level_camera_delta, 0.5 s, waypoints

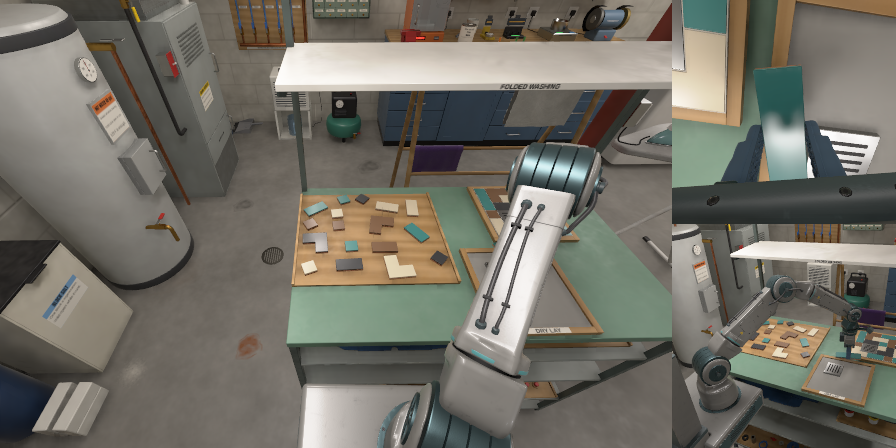R 531 653 550, 0 100 0, 25 0 -97, 38. Base. Camera 717, 0 72 69, 100 0 0

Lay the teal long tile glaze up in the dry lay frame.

R552508483500525499490 B500500500
